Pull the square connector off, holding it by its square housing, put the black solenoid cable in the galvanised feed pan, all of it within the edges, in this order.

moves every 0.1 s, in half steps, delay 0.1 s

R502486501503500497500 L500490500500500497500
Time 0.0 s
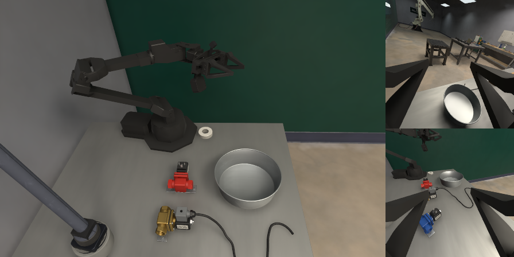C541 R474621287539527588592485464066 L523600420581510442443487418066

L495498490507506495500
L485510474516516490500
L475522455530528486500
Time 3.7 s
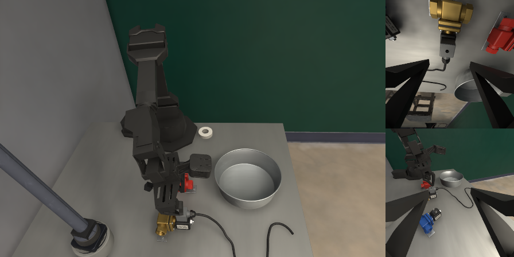C541 R474621287539527588592485464066 L479648342528596497511500599055

L494552489498516499500
L492560493
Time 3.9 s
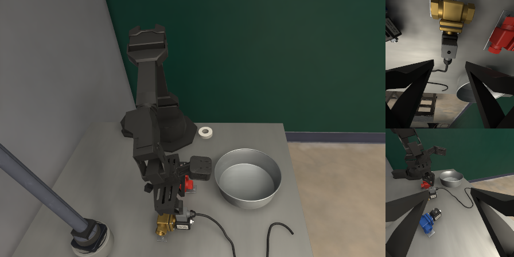C541 R474621287539527588592485464066 L479649341528596496514501599050

L491552495498508499500
L493540496
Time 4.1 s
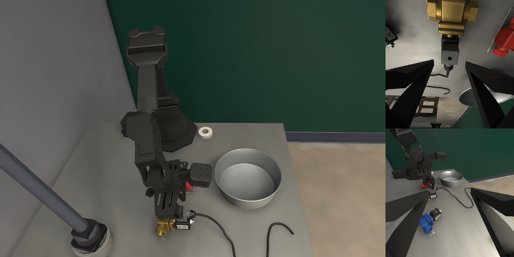C541 R474621287539527588592485464066 L479656341528596495518500598050

L495522496
hold
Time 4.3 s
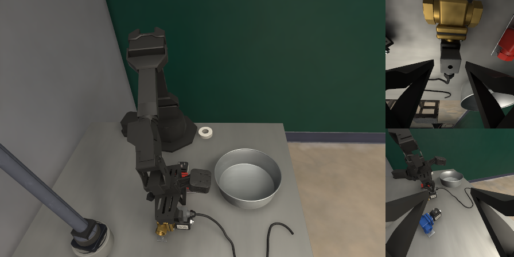C541 R474621287539527588592485464066 L478659341528596495518500598050

hold
hold
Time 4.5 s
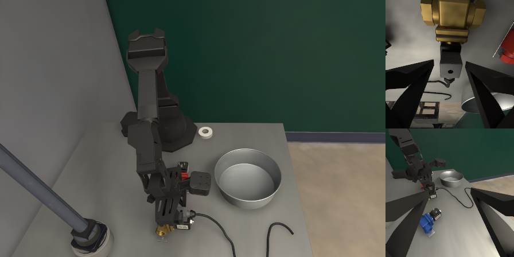C541 R474621287539527588592485464066 L478660341528596495519500598050

L497496497497500500460
L497496497497500500460
L497496497498500499460
hold
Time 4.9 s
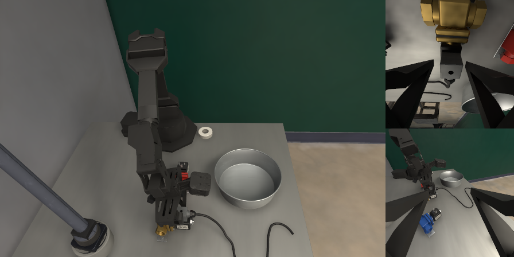C541 R474621287539527588592485464066 L478660341528596494519500598050

hold
L497494497497500500460
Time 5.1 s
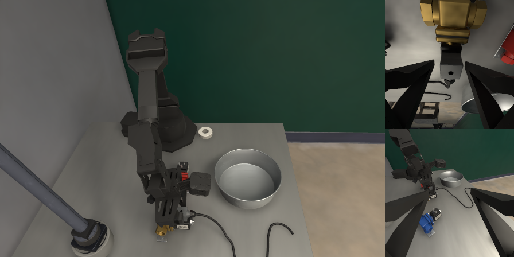C541 R474621287539527588592485464066 L478661341528596495519500598044

L497492497497500500465
hold
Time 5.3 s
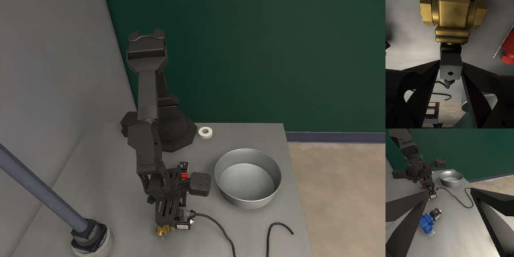C541 R474621287539527588592485464066 L478661341528596495519500598028

L497490495
L498472490494502500500
L496454486
L496452486503502500500
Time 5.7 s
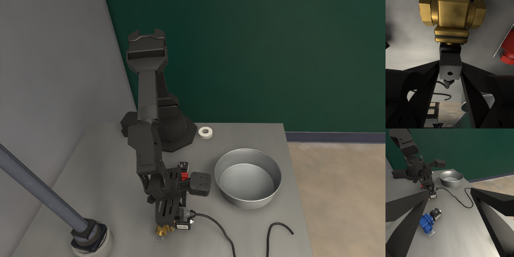C541 R474621287539527588592485464066 L478661341528596495519499598028

L496454486510502498500
L498456490501500498500
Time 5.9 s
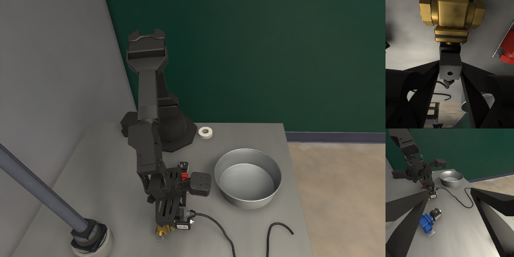C541 R474621287539527588592485464066 L478660341528596498519497598028

L500462494486498501500
L503472497473498503500
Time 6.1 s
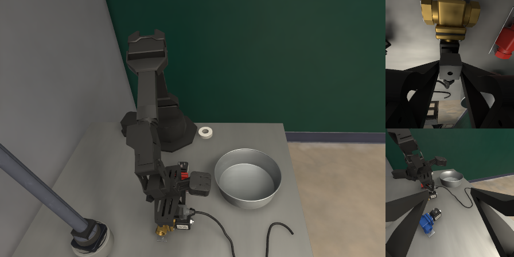C541 R474621287539527588592485464066 L478657341528596500519494598028

L503472497468498504500
L502472494480500501500
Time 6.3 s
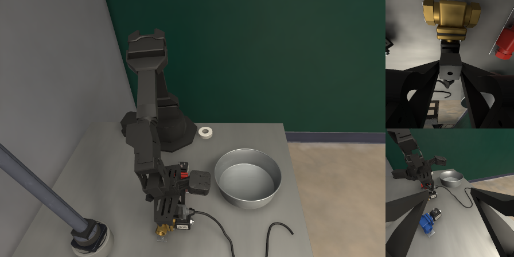C541 R474621287539527588592485464066 L478657341527596495519500598028

L499474492500502500500
L498474490513502498500
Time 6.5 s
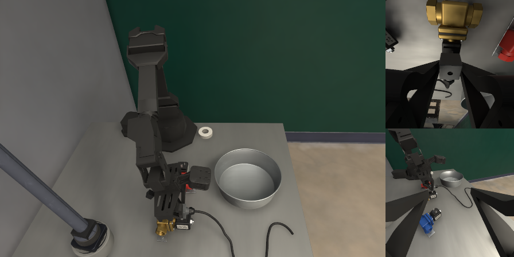C541 R474621287539527588592485464066 L478656341527596491518504598028

L495472488514502496500
L495474490503500497500
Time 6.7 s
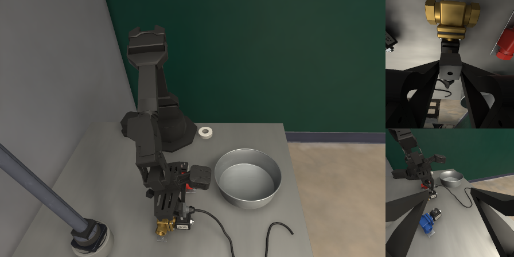C541 R474621287539527588592485464066 L478655341527596495519499598028

L497472495490500499500
L500472494486498501500
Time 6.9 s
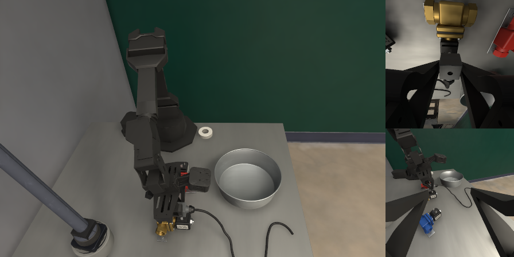C541 R474621287539527588592485464066 L478655341528596498519496598028

hold
hold
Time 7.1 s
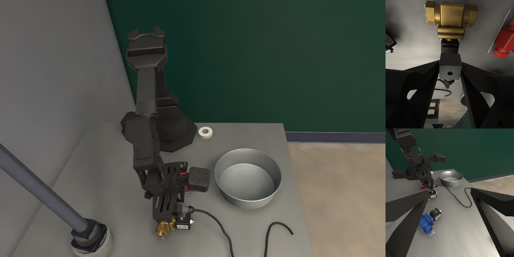C541 R474621287539527588592485464066 L478655341528596496519498598028

hold
L509446492490498499500
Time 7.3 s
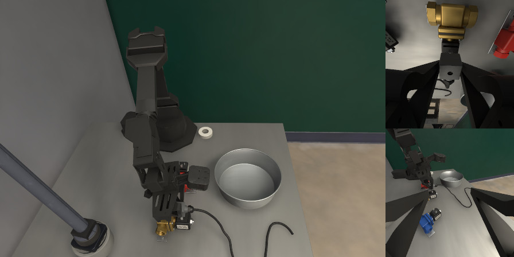C541 R474621287539527588592485464066 L478654341527596496518499598028

L517414486489498501500
L525378477485494503500
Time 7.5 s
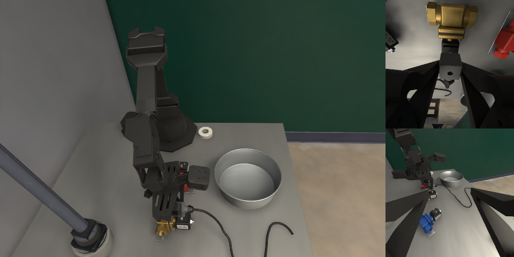C541 R474621287539527588592485464066 L478653341527596496518499598028

L535354469480492504500
L539344467479488503500
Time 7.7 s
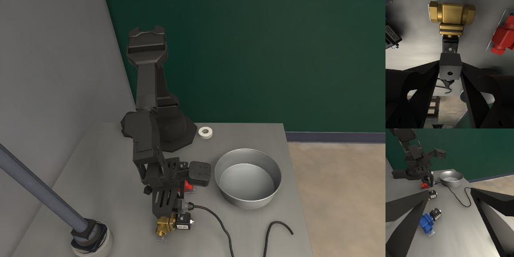C541 R474621287539527588592485464066 L479646340527596495517501598028

L543340466479486506500
L544340464480486504500
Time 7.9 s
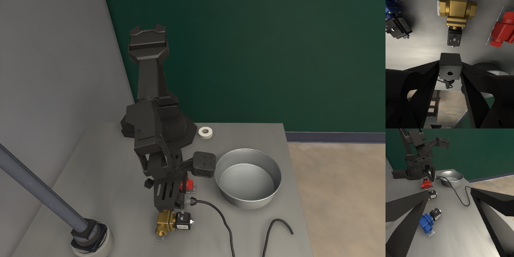C541 R474621287539527588592485464066 L482637337526596492514504599028

L544340464479486506500
L546346465482486506500
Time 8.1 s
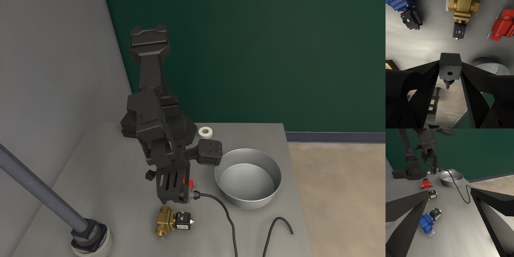C541 R474621287539527588592485464066 L485625335525596489510508599028

L544352467482486506500
L545352478481484507500
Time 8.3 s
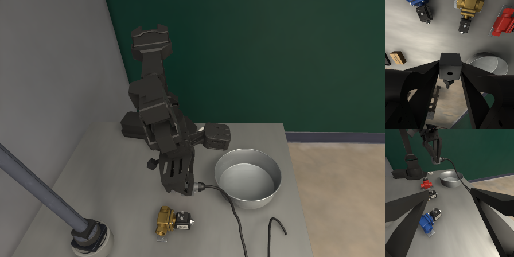C541 R474621287539527588592485464066 L488615332523596487507512599028

L542354497477480509500
L533374539471476509500
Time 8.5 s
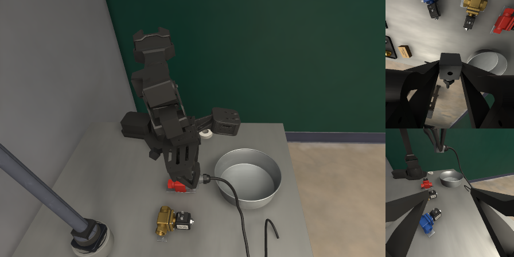C541 R474621287539527588592485464066 L491605330522596484502516599028

L522400582465470512500
L510420614461468511500
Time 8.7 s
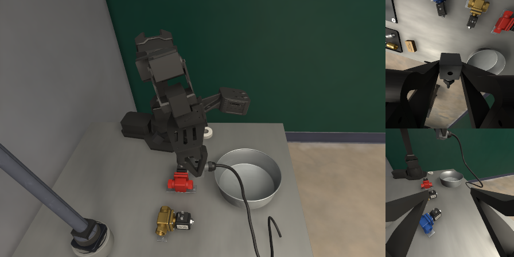C541 R474621287539527588592485464066 L493599331521596481497520598028

L504432633460468513500
L502450626464470511500
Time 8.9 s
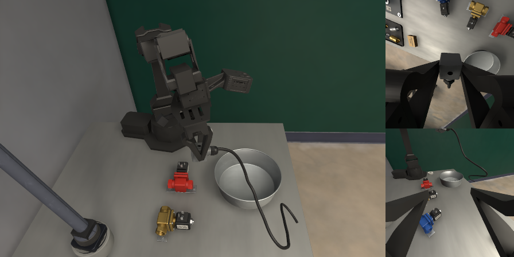C541 R474621287539527588592485464066 L495594338519595475488527595028

L501462615468472512500
L500468595474478509500
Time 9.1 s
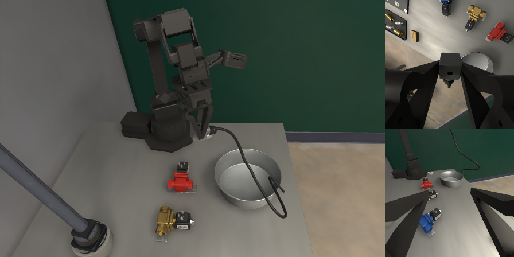C541 R474621287539527588592485464066 L495590350518593467477537590028

L498472575478482507500
L499476550483488504500
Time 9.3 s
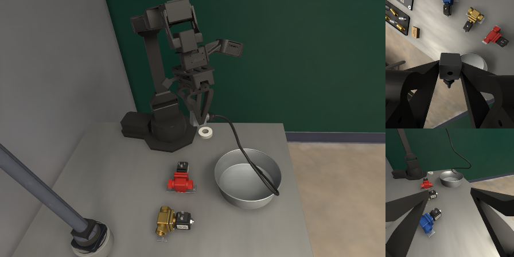C541 R474621287539527588592485464066 L495588357517591463470541586028

hold
hold
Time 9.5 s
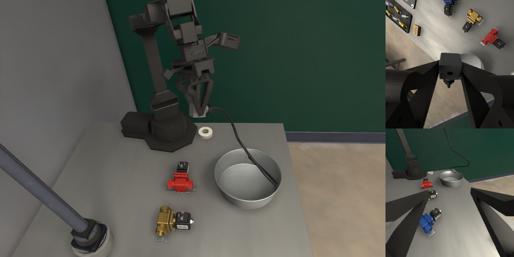C541 R474621287539527588592485464066 L495588360517590461468543584028

hold
L499486507
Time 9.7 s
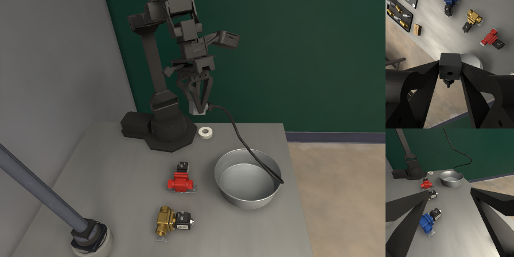C541 R474621287539527588592485464066 L495587361517590460467543584028

hold
hold
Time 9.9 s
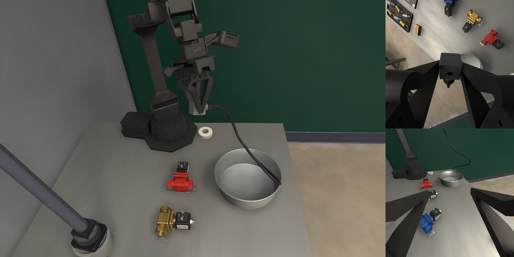C541 R474621287539527588592485464066 L495588361517590460467543584028

hold
hold
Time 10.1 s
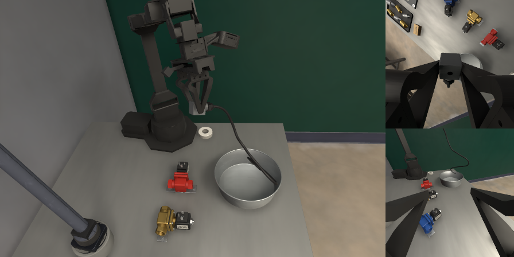C541 R474621287539527588592485464066 L495588361517590460467544584028

hold
hold
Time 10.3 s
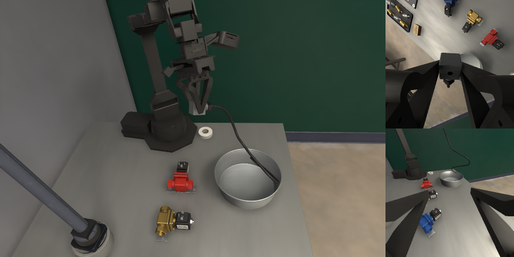C541 R474621287539527588592485464066 L495588361517590460467544584028

hold
hold
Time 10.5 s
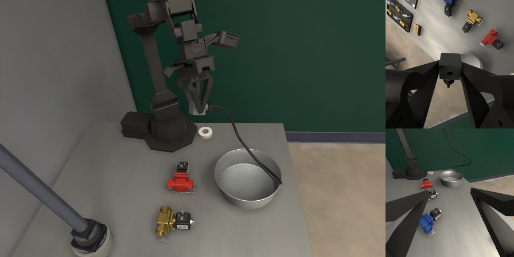C541 R474621287539527588592485464066 L495588361517590460467544584028

hold
hold
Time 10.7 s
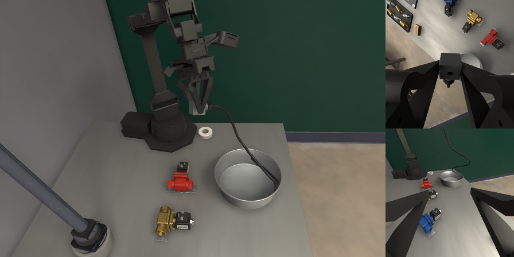C541 R474621287539527588592485464066 L495588361517590460467544584028

hold
hold
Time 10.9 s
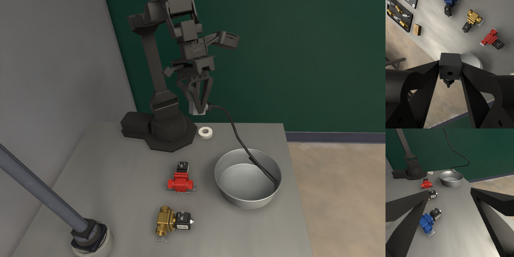C541 R474621287539527588592485464066 L495588361517590460467544584028

hold
hold
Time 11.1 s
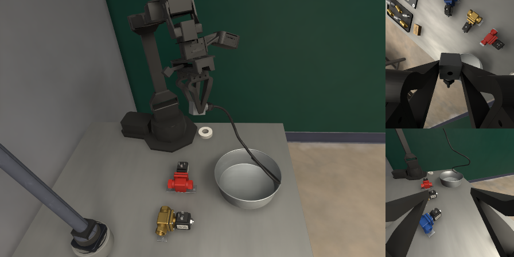C541 R474621287539527588592485464066 L495588361517590460467543584028

hold
hold
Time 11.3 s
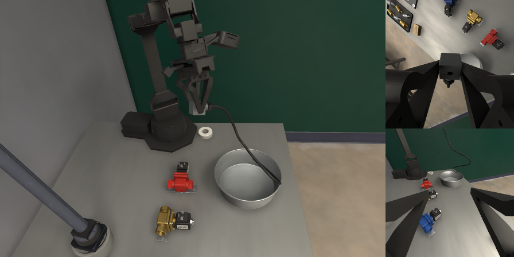C541 R474621287539527588592485464066 L495588361517590460467543584028

hold
hold
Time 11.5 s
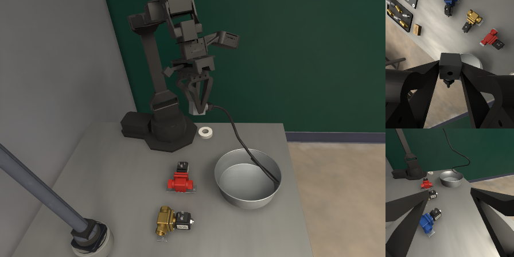C541 R474621287539527588592485464066 L495588361517590460467543584028

L503504524495488509500
L507526543499478520500
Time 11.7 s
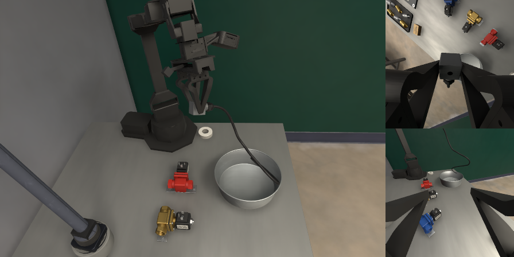C541 R474621287539527588592485464066 L495588362516590460466543583028

L513552567502468534500
L516568580504466541500
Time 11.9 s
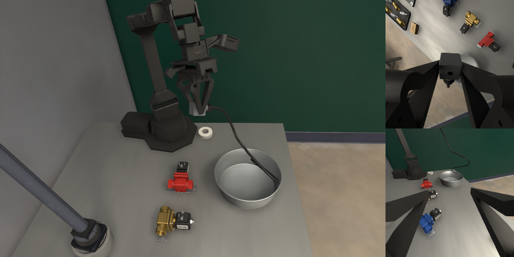C541 R474621287539527588592485464066 L496592366512592462456539581028

L513578583506470545500
L511582579508474546500
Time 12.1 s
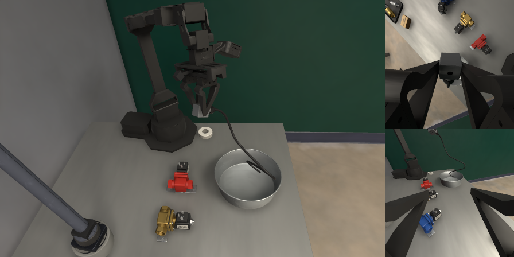C541 R474621287539527588592485464066 L497599372504594466445531577028

L512590571510482546500
L515598563510486546500
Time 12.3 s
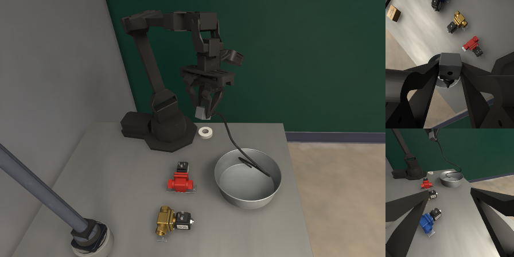C541 R474621287539527588592485464066 L499606378494595469437521575028

L517602554515492544500
L519608545519498540500
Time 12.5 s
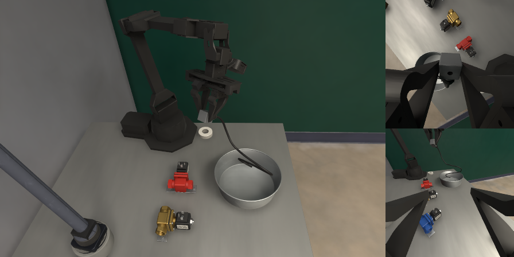C541 R474621287539527588592485464066 L500614383483595472433510574028

L525604529526510531500
L529600512534520522500
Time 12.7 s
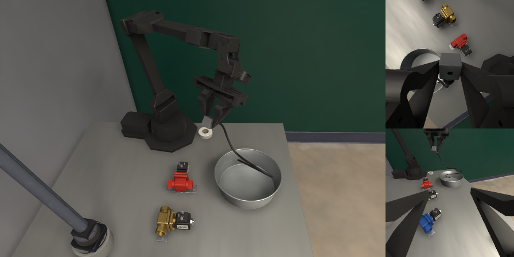C541 R473621287539527588592485464066 L501621385476594476433502574028

L534594495544526514500
L535588480549530505500
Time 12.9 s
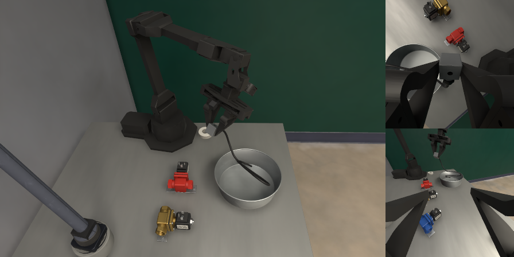C541 R474621287539527588592485464066 L504630386469594487437490577028

L540574469552534495500
L545562460553534488500
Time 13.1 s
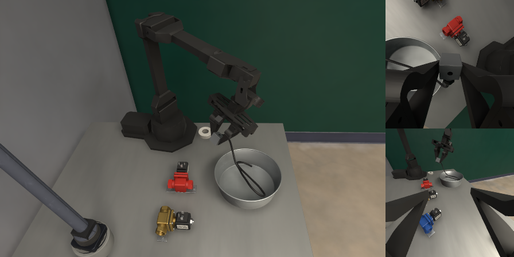C541 R474621287539527588592485464066 L507639385466594507446475580028

L555546455554530478500
L567528450549526468500
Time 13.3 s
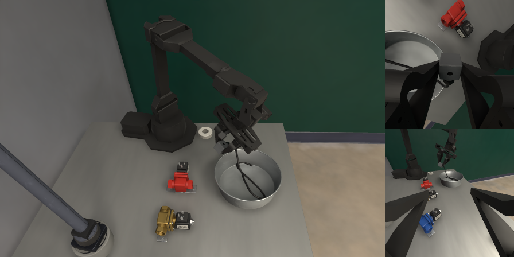C541 R474621287539527588592485464066 L510644382471593524452464580028

L582506441538522459500
L589492434522518453500
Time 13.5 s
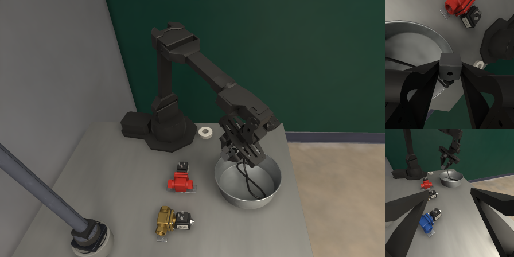C541 R474621287539527588592485464066 L516647378481591538454458578028

L574504426496520465500
L548528423475524483500
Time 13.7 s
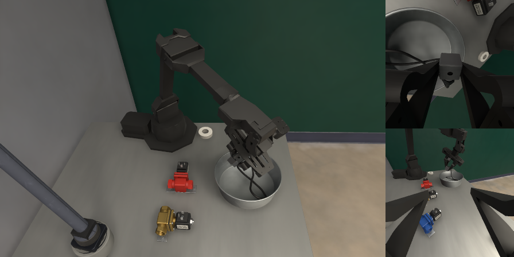C541 R474621287539527588592485464066 L521647374491590542453459578028

L517558428462526507500
L490578438458526524500
